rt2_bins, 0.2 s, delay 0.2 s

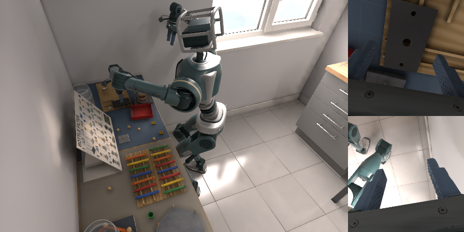R 302 -288 340, 14 11 -98, 64 -77 0, 60. L 529 77 69, -1 0 -100, 66 -75 -1, 84. Base. Camera -175 1040 979, 23 -69 -69, -94 -33 2

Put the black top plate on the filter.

0 128 128 128 128 128 128 117 128 128 123 128 128 128 61 128 128 128
